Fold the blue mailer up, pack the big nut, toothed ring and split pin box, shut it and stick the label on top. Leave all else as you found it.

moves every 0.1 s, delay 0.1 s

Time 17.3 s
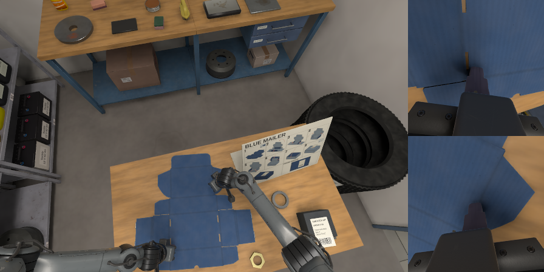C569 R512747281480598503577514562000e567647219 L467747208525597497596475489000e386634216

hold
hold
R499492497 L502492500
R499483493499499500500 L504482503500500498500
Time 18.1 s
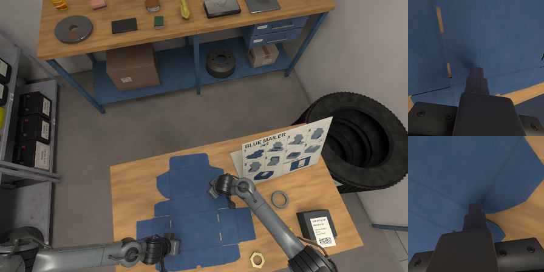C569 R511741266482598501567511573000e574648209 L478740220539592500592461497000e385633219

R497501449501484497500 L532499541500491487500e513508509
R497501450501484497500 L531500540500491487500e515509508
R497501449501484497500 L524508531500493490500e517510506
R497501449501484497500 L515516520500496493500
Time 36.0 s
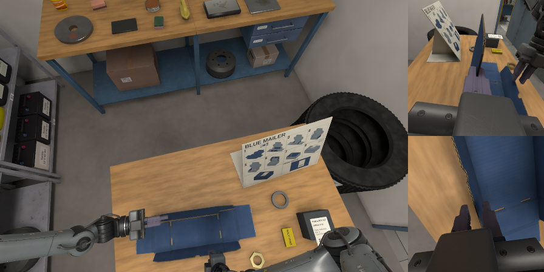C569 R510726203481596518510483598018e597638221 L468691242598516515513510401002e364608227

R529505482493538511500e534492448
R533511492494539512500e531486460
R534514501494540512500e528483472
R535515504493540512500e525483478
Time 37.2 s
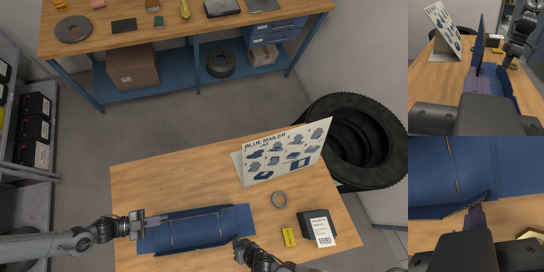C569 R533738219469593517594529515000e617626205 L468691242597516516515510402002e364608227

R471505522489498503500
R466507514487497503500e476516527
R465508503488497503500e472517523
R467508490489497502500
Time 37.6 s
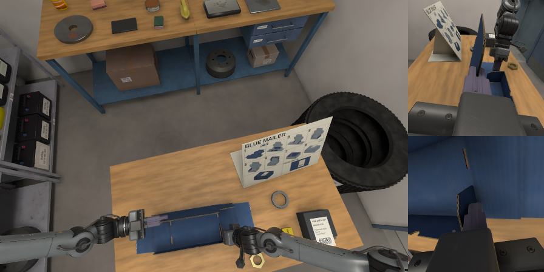C569 R522740226465594502593535513000e611630213 L468691242597516515514510401002e364608227

R472507481491498501500
R481505480495499500500
R493504489498499500500
R503503503
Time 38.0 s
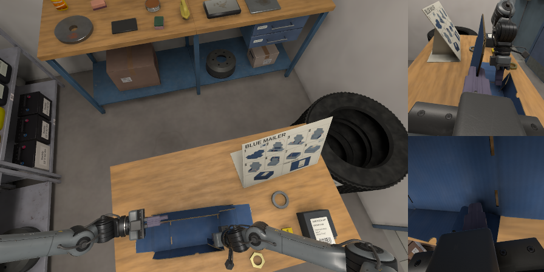C569 R512743219464593490592537511000e602636216 L468691241598516515513510401002e364608228

R513502514502500501500
R524502517504501503500
R531501511504501506500
R535499503503501507500e527482492
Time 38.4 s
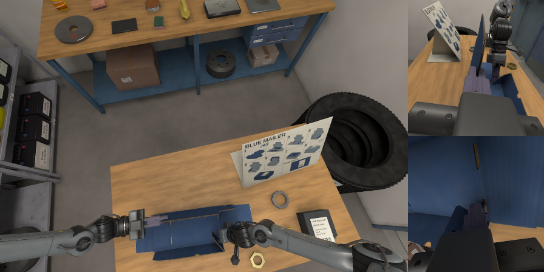C569 R519743225460592494591540512000e605634216 L467691242598516515513510401002e364608228

R534492506503501509500e528479494
R531481522503501511500
R528474539502501512500
R525473549502501512500
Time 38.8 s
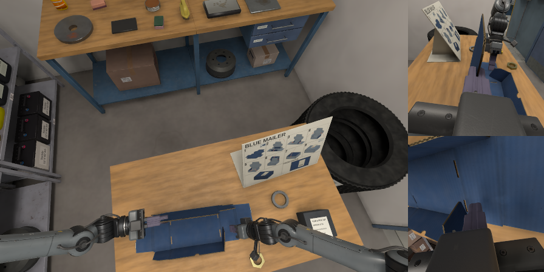C569 R535736234446584499583554512000e620622214 L468691241598516515513510401002e364608227

R519483555502500513500
R513499558502500513500e491502523
R502510552502501512500e480512525
R492514537502501509500e475516521
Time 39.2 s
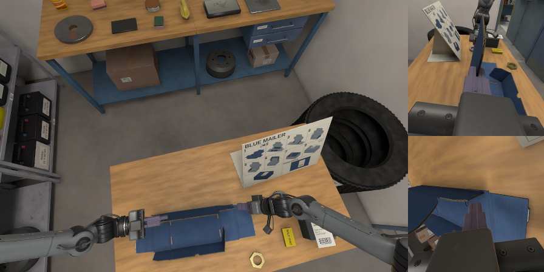C569 R540734258431572502572568514000e617622222 L468691242598516515513510401002e364608227

R490512520501500505500e480513513
R495506508501500502500e491507505
hold
hold
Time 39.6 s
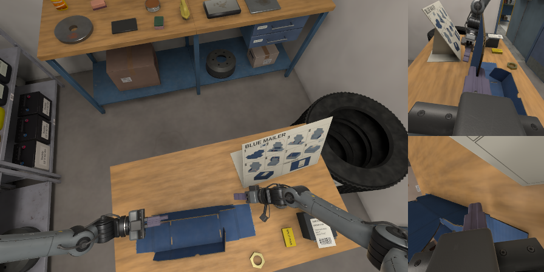C569 R538737264427568503568572515000e612625226 L468691242598516515513510401002e364608227

hold
R492503497
R485506495
R482507487502501500500
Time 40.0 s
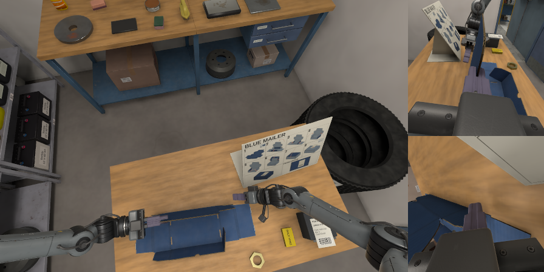C569 R535738263427568503568572515000e612626226 L468691242598516515513510401002e364608227

R486507479504502500500
R493504468507503500500
R498501465509504499500
R491500463509504494500
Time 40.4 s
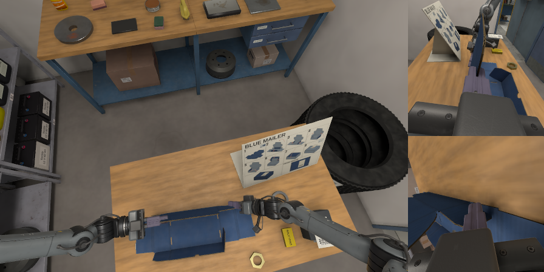C569 R531740253427568511569570518000e612628219 L467691241598516514513510401002e364608227

R481498468509505488500e504502475
R473496477508505483500e496506483
R468496484507505479500e485514488
R466497494508505477500e473521492
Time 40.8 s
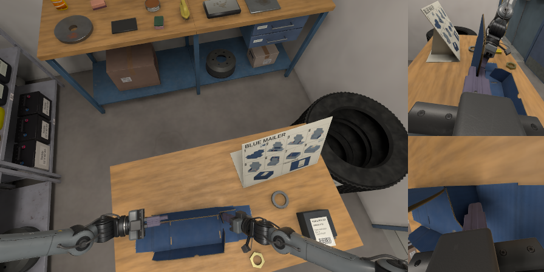C569 R522739242444579525583553520000e613630208 L468691241598516514512510401002e364608228

R467499502508506478500e464526496
R473499506506505483500
R482499507504503490500
R498498503501500498500
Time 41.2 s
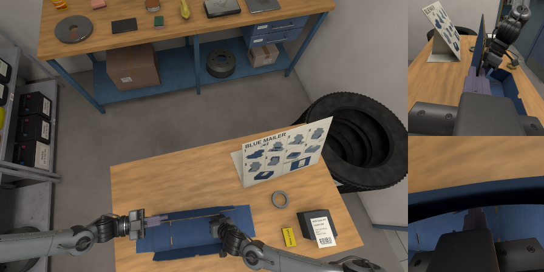C569 R509738243471588537595524517000e598640206 L468691241598516514513510401002e364608228

R513497496497498505500
R528496495493497510500
R537495497490496512500
R545496498489496509500e536471507
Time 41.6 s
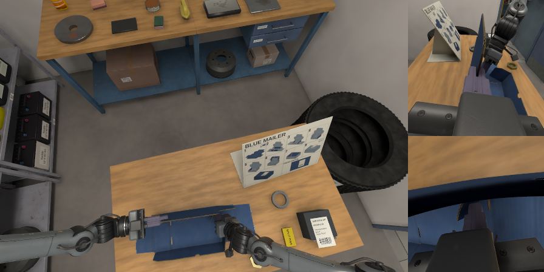C569 R519736242459587528591537518000e610633206 L468691241598516515513510401002e364608227

R551499498488497504500e531472509
R555503494488497500500e526474507
R558506489488497497500e522477504
R558509483488497496500e517480502
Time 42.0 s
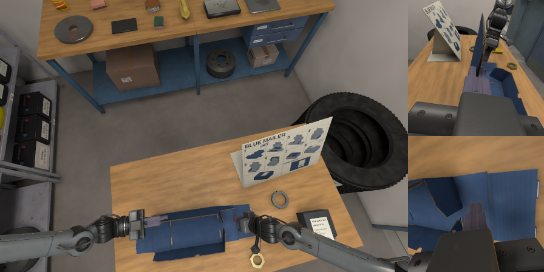C569 R539737239456589513590542516000e619624208 L468691242598516515513510401002e364608227

R554511480488498496500e513485501
R544510482490498496500e508490501
R531507486493498497500e505494501
R516504492e502497501
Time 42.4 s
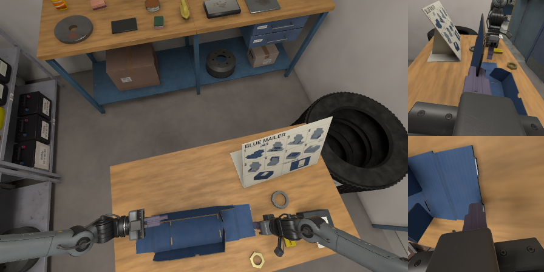C569 R562741231462592496592538512000e626616208 L468691241598516515513510401002e364608227

hold
hold
hold
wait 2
R500505499 L495502498499500499500
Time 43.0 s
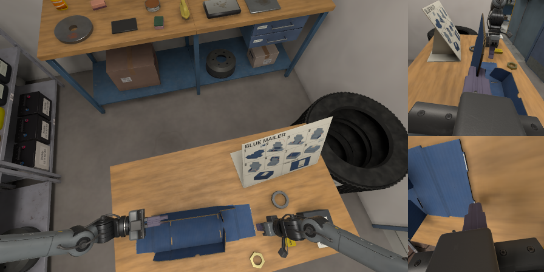C569 R563742231462592495592538512000e626616209 L468691242598516515513510401002e364608228

R500510498 L490498498499500496500
R498509498 L486497498499500494500
R498504499500500500540 L485498498501500493500
R494496499499500501540 L491499498501501495500
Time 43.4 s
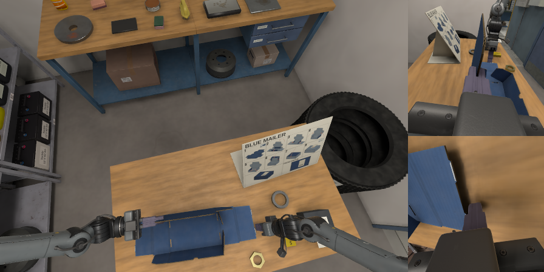C569 R563745230462592495592538512000e624618209 L462689241598509515514509401002e364607226

R487488498499500502540 L496501499
R481478498500500504540
R477471496499500506540 L500503499
R473467497499500507540 L507502500500500500500
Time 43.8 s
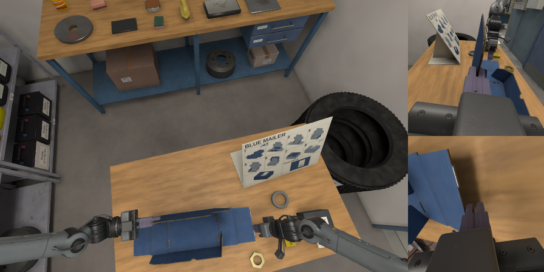C569 R555736229457590494589543512019e627615208 L461690240598511514513509401003e363606226

R471468498499500507540 L514501502499499501500
R466474496499501508540 L517503502499499503500
R462483495499500509536 L515506501500500503500
R459493494499500508500e490513505 L508507500500500503500
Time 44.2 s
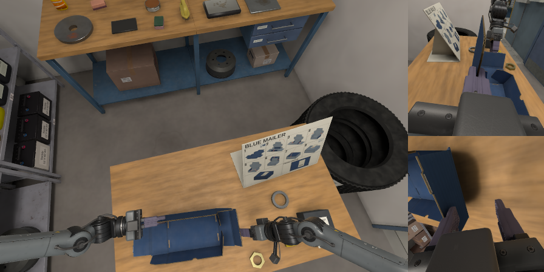C569 R541725227447585493584553511077e627614207 L467691241598514514513509401002e364608227

R460501495499500507500
R468507496499500506500 L501506499
R478509496499500505500
R490505498
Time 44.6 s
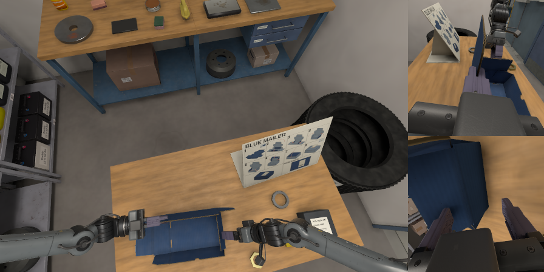C569 R528726226440579492579561510084e623620209 L467691241598515514513509401002e364608227

R498502499
hold
hold
R501500494500506495509
R502498488500513489500
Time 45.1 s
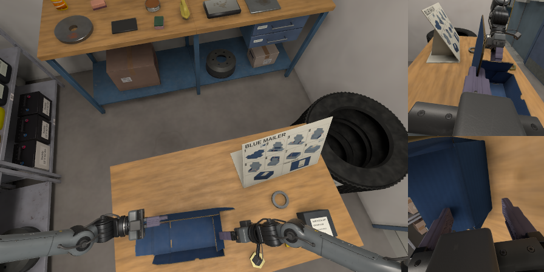C569 R526727226438578492578562510084e621622209 L467691241598515514513509401002e364608227

R503497480500520484500
R502495476499525481500
R500494476495530480500 L499506499
R497494480493534481500e484515479
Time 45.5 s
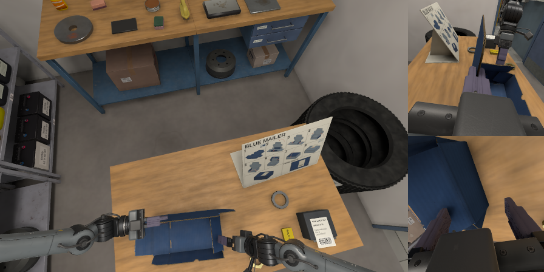C569 R527725218460591508589540480093e621623196 L468691241598515512511509401002e364608228

R493495483493536484500e478520482
R491496484493538487500e474522483
R485499485495543492500e469524485
R481503487499544498500e466524489
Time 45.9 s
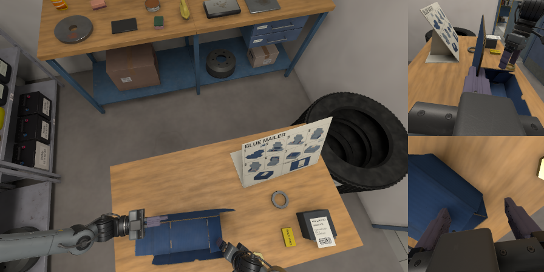C569 R525723212485598512575519437093e613630190 L468691241598515513512509401002e364608228

R482508491507535504500
R487512496516523507500
R492512500518512507500
R495509501515505505500
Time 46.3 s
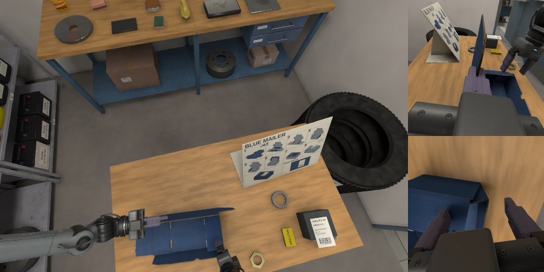C569 R519726208491596527533529410093e601638186 L467691241598515514512510401002e364608227

R497505501508502503500
hold
hold
R499501500500499499460
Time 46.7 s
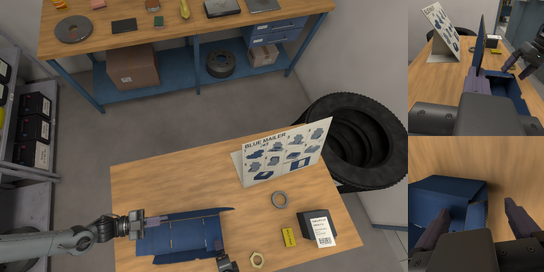C569 R517729208488590541526543413093e597639183 L467691241598515514513510401002e364608227

R499501500500499499460
R499501500499499500460
hold
hold
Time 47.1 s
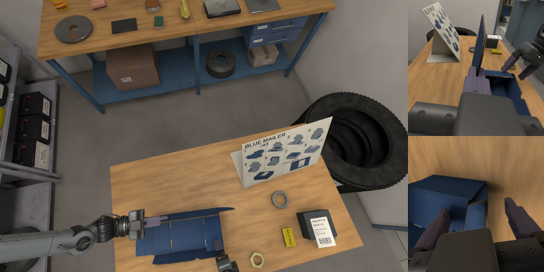C569 R517729208488591541526542413092e597640184 L467691241598515514513510401002e364608227

R500502498500500499460
R502503496499500499467
hold
hold
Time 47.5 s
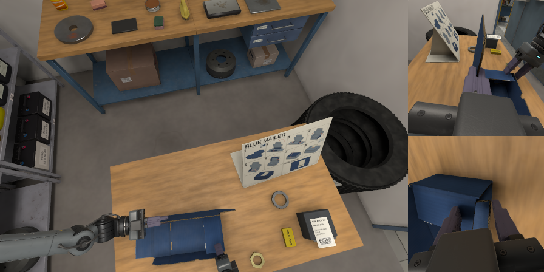C569 R517728208487590541526543414054e597640183 L468691241598516513512509401002e364608227

hold
R501501498
R499501501501499500500 L499506496
R497501505502499500500 L499506493
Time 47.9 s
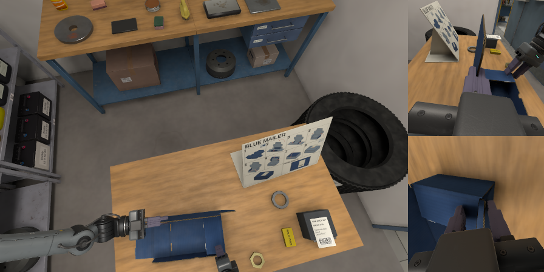C569 R517728209487590542526544414038e597640184 L468691241598516513512509401002e364608227

R495500508503500500500 L499505491
R493499511504500501500 L500505490
R492499511504500502500 L500505490
R493499511504500502500e495503506 L501505491
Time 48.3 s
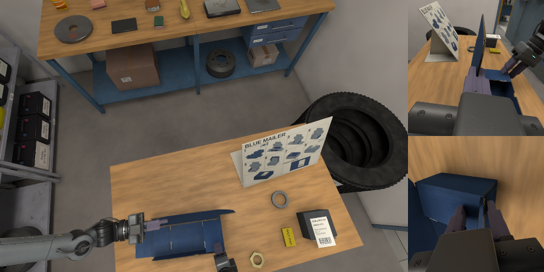C569 R515728211487588545526547416038e595640184 L468691238598516514513510401002e364608226

R495500508
L501505497
hold
hold
R493500500499499500500
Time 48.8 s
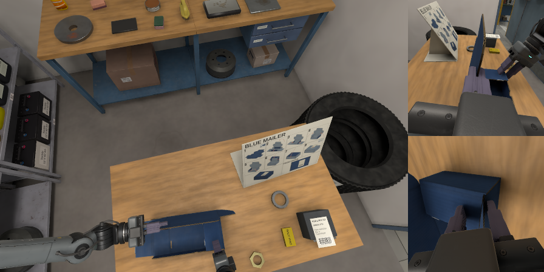C569 R514728213486587548525550417038e594641185 L468691236598516515513510401002e364608226

R489500497496499499500
R485501496494499499500
R486502498492499498500
R491506499491499498500
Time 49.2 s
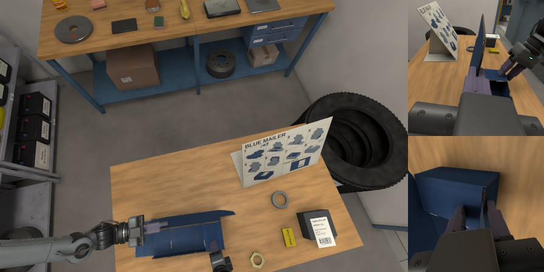C569 R510729212487590542527543414038e590643185 L468691236598516514513510401002e364608226

R497510501491500498500
R502513502490500497500
R504514502490500497500
R506515502490500497500
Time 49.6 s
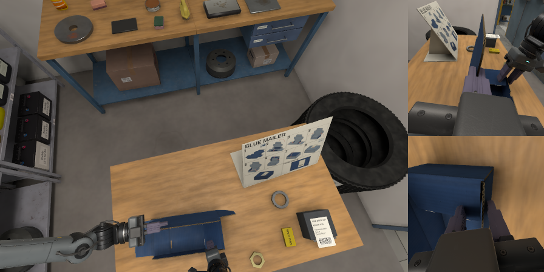C569 R508732212491595530528531409038e590643186 L468691236598516515513510401002e364608226

R508516502491500497540
R510515502492500497540e502499498
R511513501493499498540
R510508498496500499540
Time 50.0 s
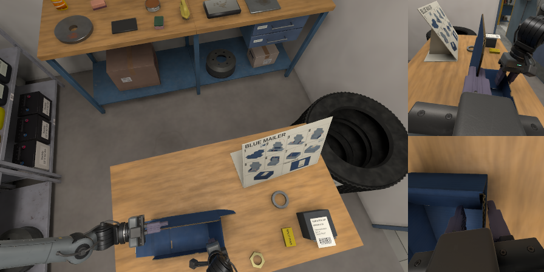C569 R511739213495599516530516406038e590643185 L468691236598516515513510401002e364608226

R506504493499500499540
R503501495500500500538
hold
hold
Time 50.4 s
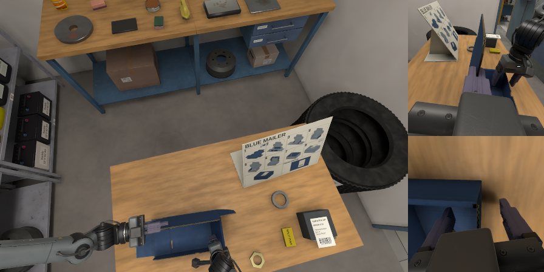C569 R513740211496599514530514406078e591642184 L468691236598516515514510401002e364608226

hold
hold
hold
R506503503500495499500
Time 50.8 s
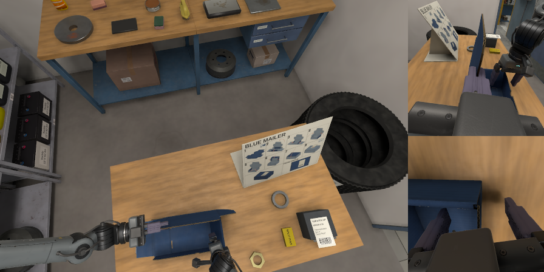C569 R513740211495599514530514406094e591642184 L468691236598516515514510401002e364608226

R512504507500487499500
R518504511502474495500
R521503512504462491500e516496533
R519502515506458489500e514496543
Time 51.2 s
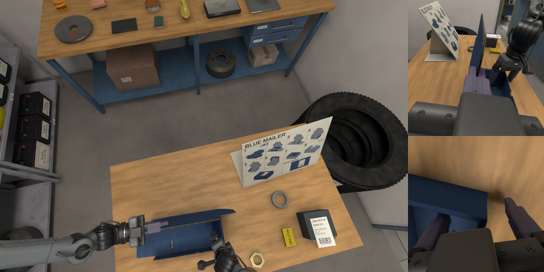C569 R519741215497599515564514424094e597641192 L468691236597516516514510402002e364609225

R517502518509458488500
R513502522513460488500 L499505497498502501500
R509502526515462488460
R501502529516466486460e477503547
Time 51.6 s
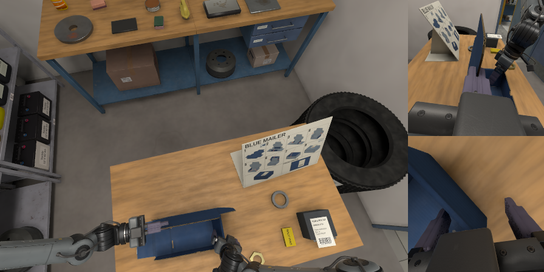C569 R524742223500595532597508477094e597640211 L468691236597516517515510402003e364609225

R494503529516471484460e466507539
R490502524513478486500e467508520 L498505498
R491502516509485489460e475507507
R495501509505493494460e485504502
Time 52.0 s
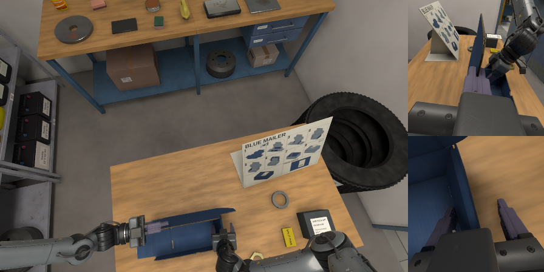C569 R521743232503588548599492510063e587642222 L468691236597516516515510402003e364609225

R499500504502498498460
R502501501501500499460
R504501500500501499460
R504502501500501499490
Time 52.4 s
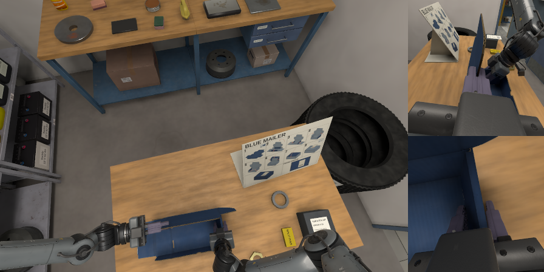C569 R520742234502586551598489514026e583643222 L469691236598515516515510402003e365609225

R500501501500501498491
R500501501500501497492
R501501501499501497492
R501501501499501497490
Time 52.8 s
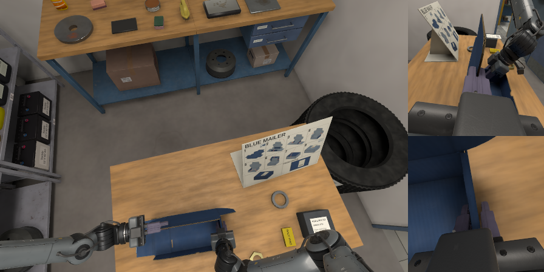C569 R521743234502586551598490514023e584643222 L468691236598516515514510401003e364609226

R500500499500500498477
hold
hold
R502501500500501497500
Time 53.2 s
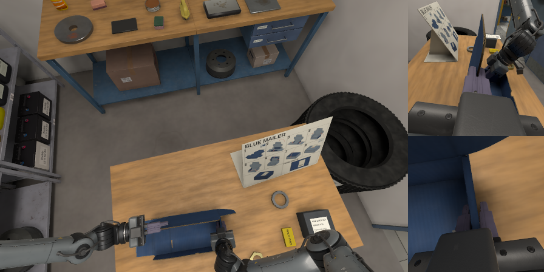C569 R520743234501586551598490514016e584643222 L468691236598515515514510401002e364609226

hold
R502501500
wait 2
R502505500500501496509
R502508500e494505492
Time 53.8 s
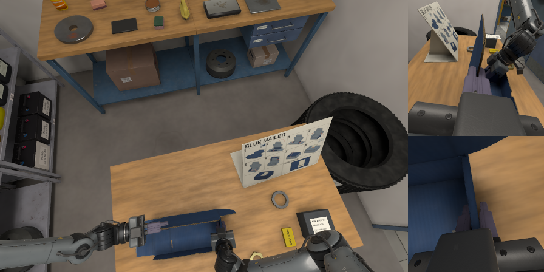C569 R520743234500586551599491514015e585643222 L468691236598515515514510401002e364609226

R502510500e494506488
R502513500e493506488
R502515500
R501513500501500498509
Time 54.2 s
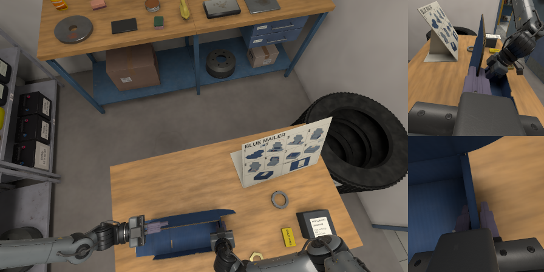C569 R520744234502586550599490513018e584644218 L468691236598516515514510401002e364609226

R501514500
R501514501
hold
hold
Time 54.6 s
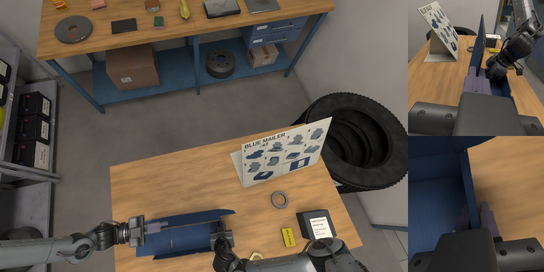C569 R520745233503588548598489514018e585644217 L468691236598516515514510401002e364609226

R499506501503500505490 L498505498498501502519
R497500501503500511500 L498505498498501502525
R498499502503500509500
R499500501503499504500
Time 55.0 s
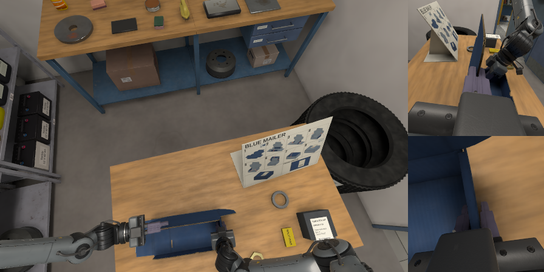C569 R520744234496588548599498512014e589642217 L468691236598516515513510401002e364608226

R500501501503499501493
R500501501502499500493
R500501501502499500493
L498501499
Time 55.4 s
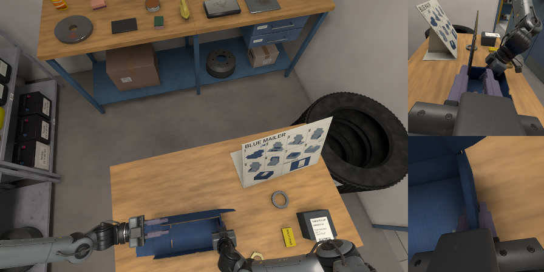C569 R520745234494588548599500513013e589642217 L468692236597517514513509401027e364608226

L490497498
R500501500 L480492497499500500472
L468488497498499500500
L458490498494496500500
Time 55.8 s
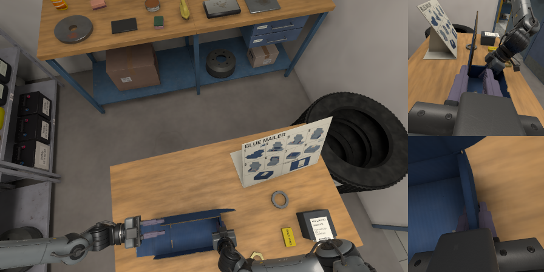C569 R520744234494587548599500514013e589642217 L462689235597518514513508401027e360602225

L453504503484491502500
R499501500502500501500 L454521508473485503500
L458531511469482503500e500502494
L463536511468482503500
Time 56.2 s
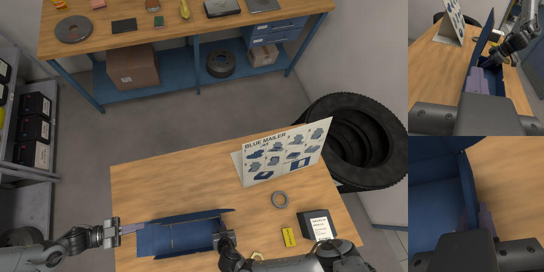C569 R520744234493587548599500514013e589642217 L444692237594525522526486404000e358596222

L474542512468482503500
L486548511468481504500
L498552510468481504500
L505554510468482504500
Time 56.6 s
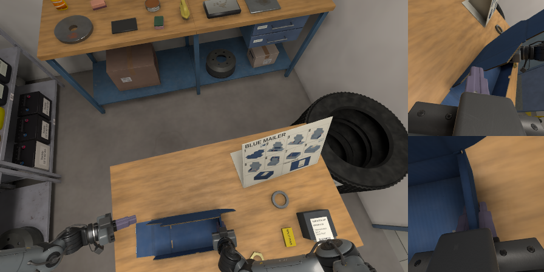C569 R519744234493587549599500514013e589642217 L432710242585542531551447432000e360602220

L513551510469483504500
L520544509471484504500
L525537507473485504500e518523510
L526530502476486503500
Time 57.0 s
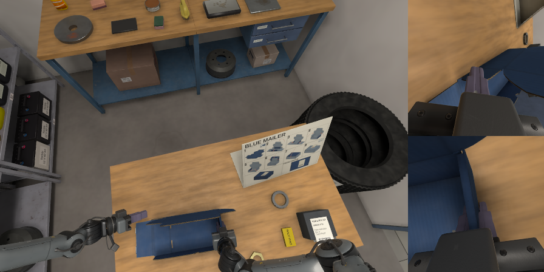C569 R519744234493587549599500514013e589642217 L439734246574562527567428484000e369617221

L518518485490489502500
L509506466504493503500
L512499459508495507500
L523496467508495512500
